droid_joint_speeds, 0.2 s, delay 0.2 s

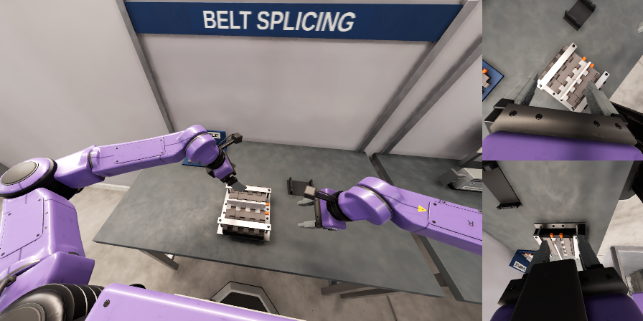R joints 139 70 42 143 80 61 -44, 373 -147 1014, 21 38 -90, -97 -2 -23, 55. L joints 93 55 93 123 68 77 -12, 463 81 1045, 24 -41 -88, -86 -51 0, 92. Torso joints 779. Base. Camera 129 12 1495, 67 10 -73, 15 -99 0

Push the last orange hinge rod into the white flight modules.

done
